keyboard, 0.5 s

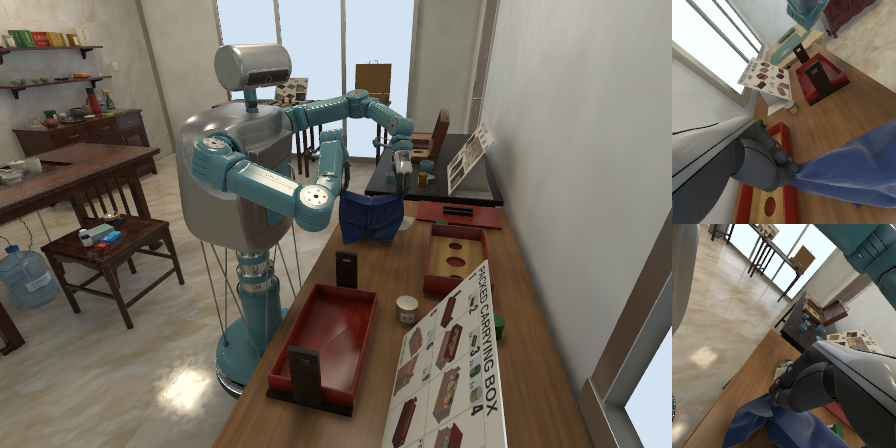R 7 457 1136, -1 100 1, 36 0 93, 0, tips 14 40 125, 23 46 124, 4 48 126. L 206 457 1082, 0 100 0, -8 0 100, 0, tips 12 -39 124, 22 -44 124, 4 -48 125. Base. Camera 664, -1 47 88, 100 3 0

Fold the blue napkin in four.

R> d13 r28 w37 q5 L> d24 r28 w34 e4
